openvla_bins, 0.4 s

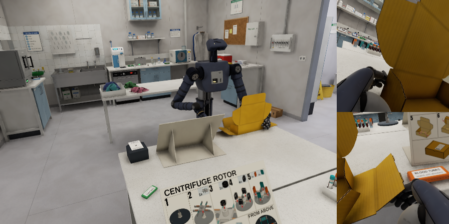R 362 122 1689, 67 72 19, -12 37 -92, 43, tips 15 18 124, 21 76 125, 4 76 125, -12 76 122, -27 78 109. L 726 109 1679, -81 52 -27, -28 7 96, 94, tips 26 8 123, 20 -97 126, 4 -104 126, -12 -105 122, -28 -103 103. Base. Camera 726, -5 -94 -34

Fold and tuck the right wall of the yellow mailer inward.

142 117 135 113 133 138 137 128 127 128 128 131 128 128 131 128 128 130 128 128 131 128 128 128 128 128 128 128 215 127 128 128 128 131 129 128 128 128 128 128 128 128 128 128 128 128 128
